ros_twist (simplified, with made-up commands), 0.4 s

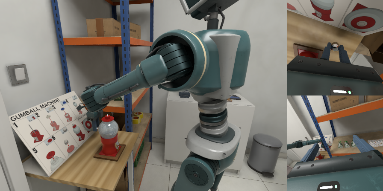R 345 -318 524, 75 66 -7, 66 -75 -1, 110. L 565 214 73, 1 0 -100, 56 -83 1, 26. Base. Camera -194 625 526, 64 -71 -30, -74 -67 0

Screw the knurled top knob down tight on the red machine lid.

right_twist: {linear: {x: 0.000, y: 0.000, z: 0.000}, angular: {x: 0.00, y: 0.00, z: 0.00}}
right_gripper: {position: 0.110}
left_twist: {linear: {x: -0.076, y: 0.004, z: 0.209}, angular: {x: -0.01, y: 0.01, z: 0.65}}
left_gripper: {position: 0.000}
cmd_vel: {linear: {x: 0.000, y: 0.000}, angular: {z: 0.000}}
